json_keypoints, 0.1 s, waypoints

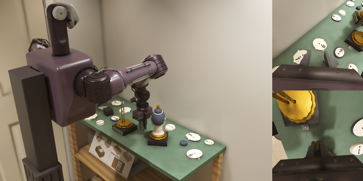R 486 -10 44, 0 0 -100, 100 0 0, 15. L 552 357 116, 41 -52 -75, -78 -62 0, 42. Base. Camera -513 -1117 948, 60 69 -41, 75 -66 -3
{"right": {"points": [485.7, -9.4, 163.9, 467.8, -9.7, 43.9, 503.3, -9.7, 43.8]}, "left": {"points": [503.0, 419.5, 206.0, 527.9, 337.7, 116.2, 576.4, 376.1, 116.0]}, "base": [0.0, 0.0, 0.000]}

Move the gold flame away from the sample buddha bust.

{"right": {"points": [472.4, -11.9, 196.1, 462.5, -12.0, 76.1, 482.5, -12.0, 76.1]}, "left": {"points": [502.4, 418.7, 206.4, 527.8, 337.4, 116.4, 575.9, 376.5, 116.1]}, "base": [-0.1, -0.1, 0.000]}
